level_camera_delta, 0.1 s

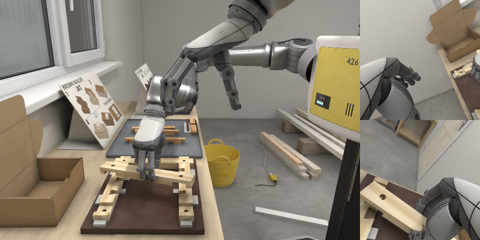R -71 353 641, -1 100 1, -31 1 -95, 30, tips 15 28 134, 26 74 135, 7 74 136, -11 47 60. L 41 118 461, 0 100 0, 98 0 22, 104, tips 9 10 133, 25 -112 135, 6 -113 135, -11 -113 131. Base. Camera 448, 0 31 95, 100 -1 0

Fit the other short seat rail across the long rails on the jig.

R504500461499482500485t499530490i498485496m499484494r500500500 L500500500 B500500500
